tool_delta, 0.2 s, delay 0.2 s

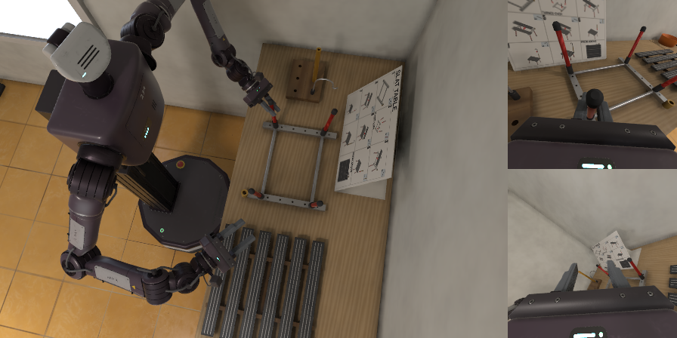R -97 1143 201, 79 4 61, 40 73 -56, 55. L -10 1414 709, 65 49 -58, -63 -8 -78, 15. Base. Camera 1541, -6 95 32, 100 6 0

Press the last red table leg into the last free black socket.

R498507511498501525500 L499500500500499500520 B500500500
